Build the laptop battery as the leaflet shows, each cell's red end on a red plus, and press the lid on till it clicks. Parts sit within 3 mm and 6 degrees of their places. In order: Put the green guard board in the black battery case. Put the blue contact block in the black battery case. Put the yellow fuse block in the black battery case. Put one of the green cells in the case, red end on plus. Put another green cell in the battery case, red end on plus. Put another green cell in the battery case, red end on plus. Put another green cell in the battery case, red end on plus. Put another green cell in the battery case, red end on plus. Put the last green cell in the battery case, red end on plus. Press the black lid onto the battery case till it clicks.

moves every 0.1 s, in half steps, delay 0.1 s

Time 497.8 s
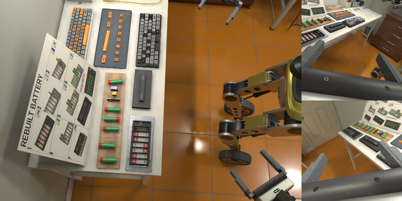C569 R569698412447529420417499555110e656711487 L587706278451529582585496552110e671722263

hold
B503500504
B511500513
B523501527
R496502499 B535501540
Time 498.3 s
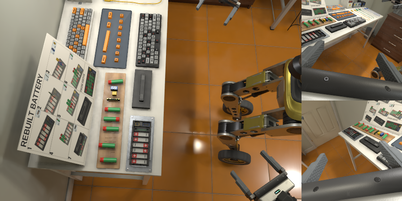C569 R565697410449529419415499553110e652711487 L587705277449529581584496554110e671722264

L498502499 B545502552
B553503562
B560504569
R499500497 L499500497 B564504574
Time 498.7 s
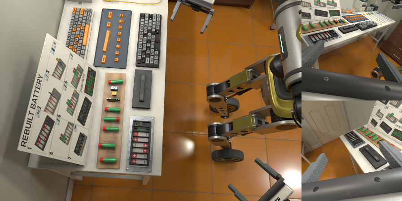C569 R543697398460529413409499541110e617711486 L583705269439529573576496565110e668722268

B565504576
R501500498 B564505576
B562505573
B558504568
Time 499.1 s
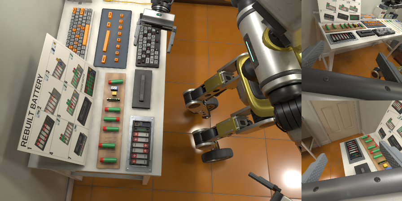C569 R508698369483529406401499517110e564711475 L579705254422529556557496582110e662722274

B551503560
B542502550
L502500501 B532501538
B522500525
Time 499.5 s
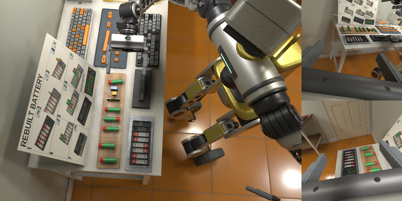C569 R488698345499529404400499500110e523711457 L578706243414529542543496590110e656722277

R501498503 L499500502 B510500512
hold
R502498504
hold
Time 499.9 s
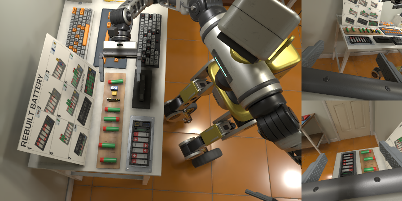C569 R485697340502529404400499497110e513711451 L578706241413529539540496592110e655722278

hold
hold
hold
R496516502506500499460
R491536503512500501460
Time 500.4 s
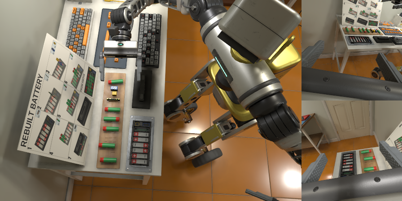C569 R485697340502529404400499497110e514711452 L578706242413529539540496592110e655722278

R485560504522502500468
R481580507530502501500
R476604510539502500500
R472620513544504499500
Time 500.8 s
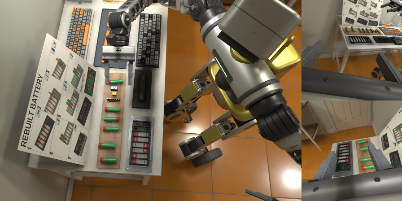C569 R483709341502543410400499498066e512710451 L578706242413529539540496592110e655722278

R469628513546504500500
R469624513546504500500
R474608514540502501500
R479588513533502501500
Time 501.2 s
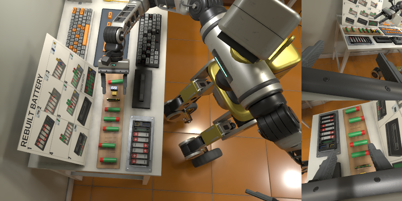C569 R476736344500570428400500500066e509712446 L578706242413529539540496592110e655722278

R487562508522502500500
R492540504514502500500
R496520502
hold
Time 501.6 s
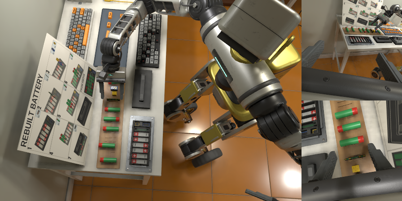C569 R473750346499581442400500501066e506715441 L578706242413529539540496592110e655722278

R500500500
hold
R500502500
R501512503
R501522506
